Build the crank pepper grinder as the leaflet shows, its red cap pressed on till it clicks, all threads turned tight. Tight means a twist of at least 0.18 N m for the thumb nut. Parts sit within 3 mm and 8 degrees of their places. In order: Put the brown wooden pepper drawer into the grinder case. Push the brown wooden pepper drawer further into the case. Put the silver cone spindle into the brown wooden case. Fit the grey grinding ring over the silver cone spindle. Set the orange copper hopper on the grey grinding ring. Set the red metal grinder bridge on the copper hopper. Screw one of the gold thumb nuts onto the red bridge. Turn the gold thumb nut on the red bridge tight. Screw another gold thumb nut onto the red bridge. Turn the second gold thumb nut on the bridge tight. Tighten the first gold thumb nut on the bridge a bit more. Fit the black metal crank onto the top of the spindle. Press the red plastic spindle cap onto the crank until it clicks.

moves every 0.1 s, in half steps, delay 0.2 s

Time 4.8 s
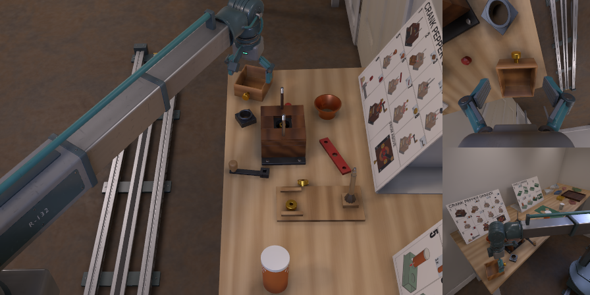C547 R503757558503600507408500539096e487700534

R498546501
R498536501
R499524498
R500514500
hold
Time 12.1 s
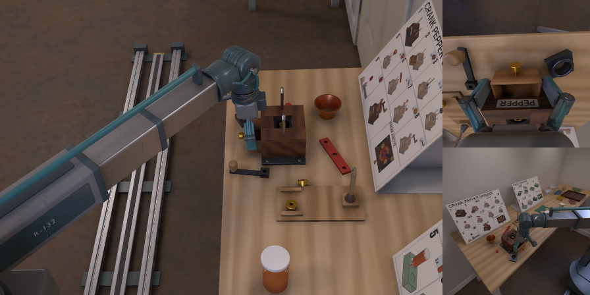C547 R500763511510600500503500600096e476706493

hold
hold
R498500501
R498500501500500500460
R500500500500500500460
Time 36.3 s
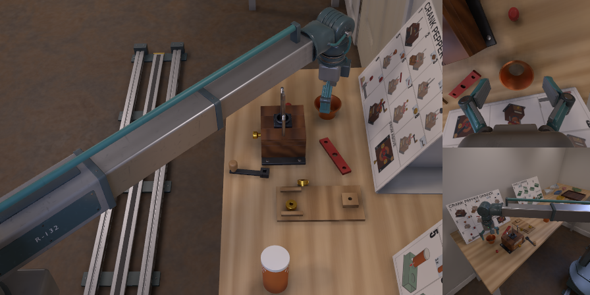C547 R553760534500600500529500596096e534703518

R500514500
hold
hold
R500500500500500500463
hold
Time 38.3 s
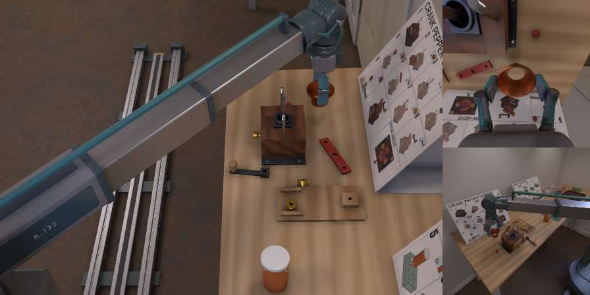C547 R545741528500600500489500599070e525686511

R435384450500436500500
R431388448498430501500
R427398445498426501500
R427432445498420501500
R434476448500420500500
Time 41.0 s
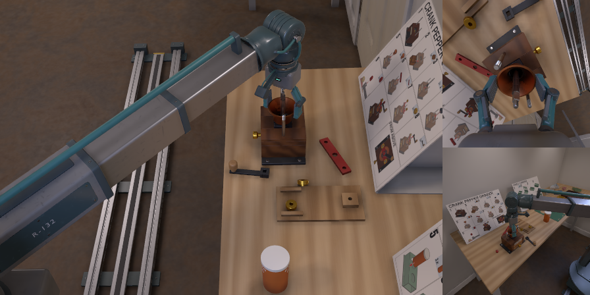C547 R522741510500600500415500553070e503687494

R500506500
R500506500
R500506500
hold
R500502500500500500516
hold
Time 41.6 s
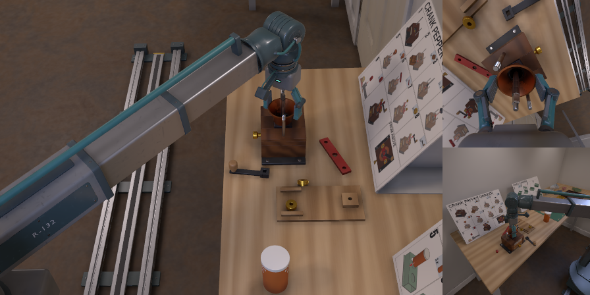C547 R522742510500600500415500553070e503688494

hold
hold
hold
hold
hold
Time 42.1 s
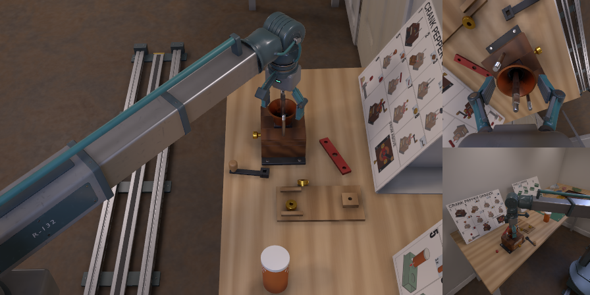C547 R522743510500600500415500553086e503688494

hold
R500490500
R500474500
R502444499500496500500
R505418497500490500500
R514398493500482500500
R525396488500474500460
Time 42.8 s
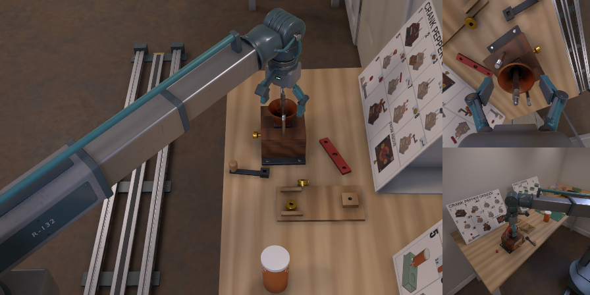C547 R522737510500600500415500552086e503681494

R538416481500464500460
R549446476500458500460
R557486474498456501500
R563516472500454500465
R565544471500454500500
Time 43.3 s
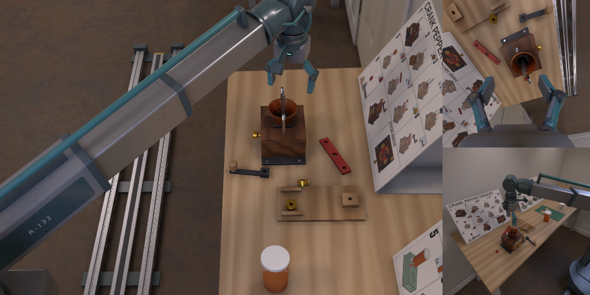C547 R528720507500600500405500532072e511668491

R565562471500454500500
R566580470499454498500
R565592471499454498500
R562604470500454500500
R559610472500454500500
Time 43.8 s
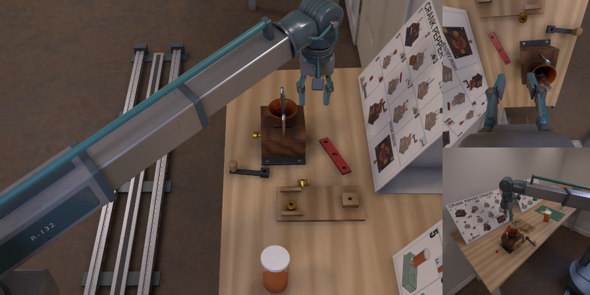C547 R543733500500600500400500496043e523679486

R549612476500456500500
R537604483500460500500
R521582488500474500500
R509558496
R503532498
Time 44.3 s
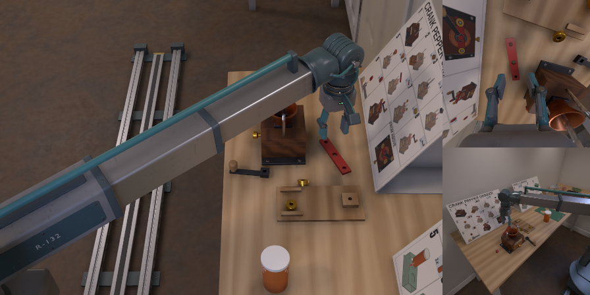C547 R553753496499600500405499468043e532699482

hold
hold
hold
hold
R501506502
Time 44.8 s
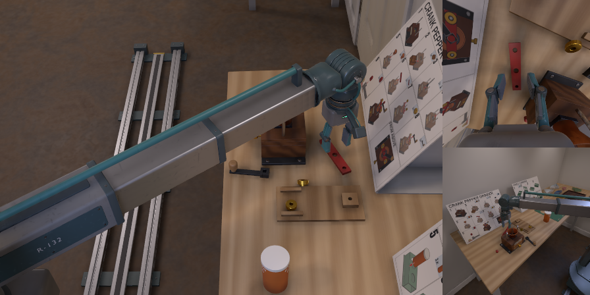C547 R553759495500600500406500465043e532702482

R501516502
R501534502
R500546500
R500544500
R500536500
R500522500
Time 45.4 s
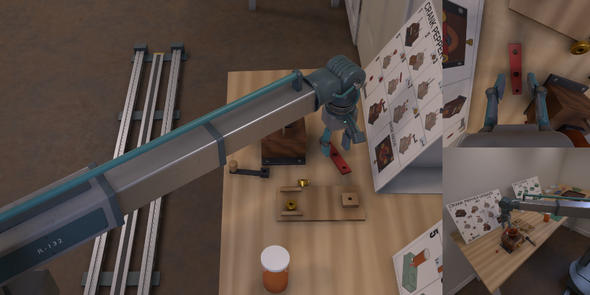C547 R554765495500600500406500465043e533708482

R500512500
hold
hold
R500502500500498500469
hold
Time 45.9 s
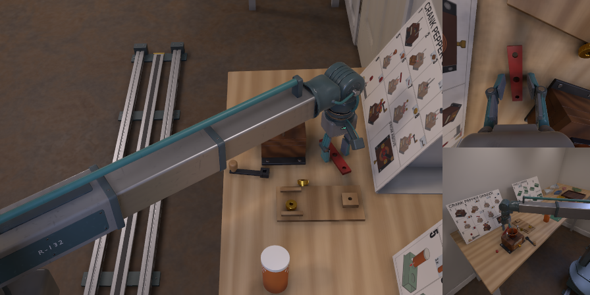C547 R554768495500600500406500465043e533710482

hold
hold
hold
hold
hold
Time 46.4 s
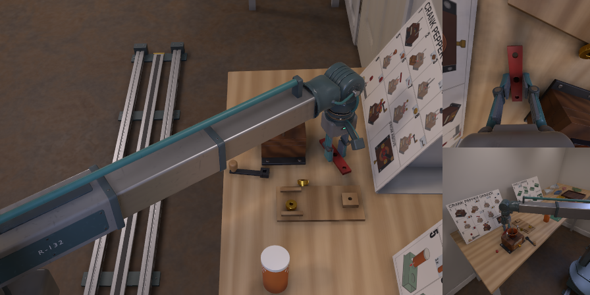C547 R554768495500600500407500465024e533711482

hold
R500486500
R498470501500502500500
R491440504500506500500
R480414509500512500500
R465392516500516500500
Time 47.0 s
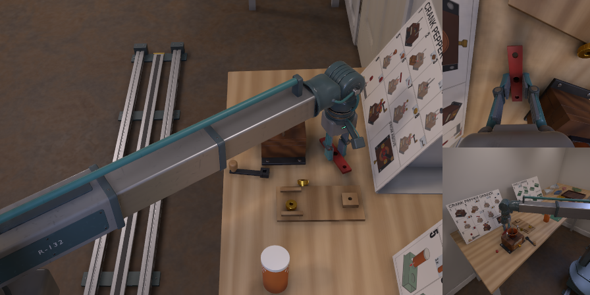C547 R553765495500600500406500465024e532707482

R454382521500518500500
R445378525500518500500
R440378529500518500500
R435382532500520500500
R429384534500522500500
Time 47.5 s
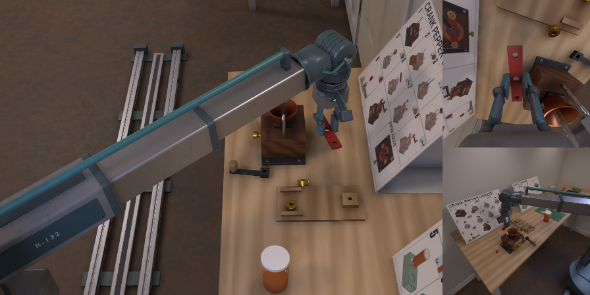C547 R545743499500600500403500476024e524686486

R423390535500524500500
R418400539500524500500
R418440539500526500500
R425484536500526500500
R449518525501520502500
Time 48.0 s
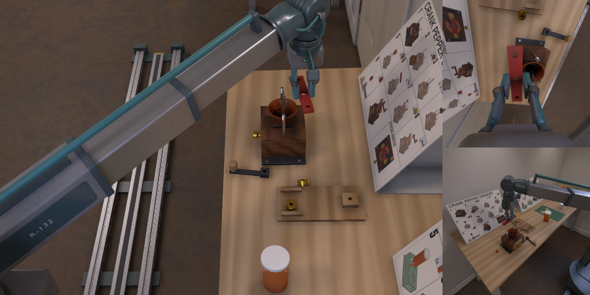C547 R530720507500600500400500492024e509667492

R473532513501512502500
R491526504
R498514501500502500500
hold
hold
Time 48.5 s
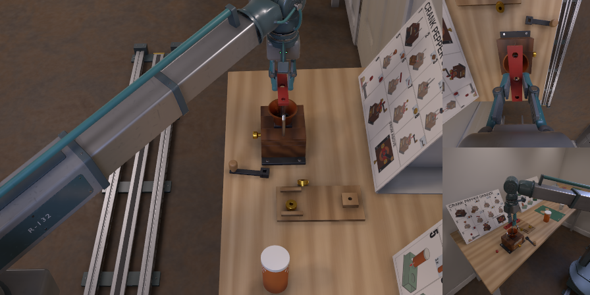C547 R521723511500600500400500503024e503671494

hold
R501508497
R504514495
R504520495
R503524498
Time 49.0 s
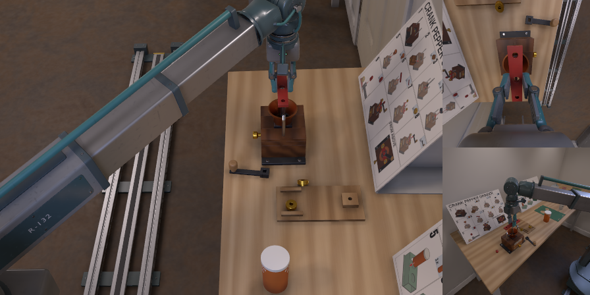C547 R521724510500600500400500503024e503672494

R500526500
R500526500
R500526500
R500524500
R500522500
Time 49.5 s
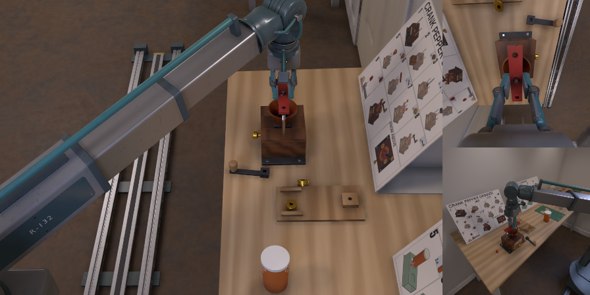C547 R522729510500600500400500503024e503676494

R500516500
R500510500
hold
hold
hold
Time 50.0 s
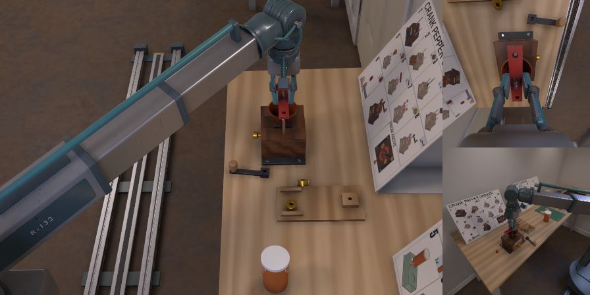C547 R522732510500600500400500503024e503679494

R499510498
R499518498
R500526500
R500526500
R499520503
R499514503
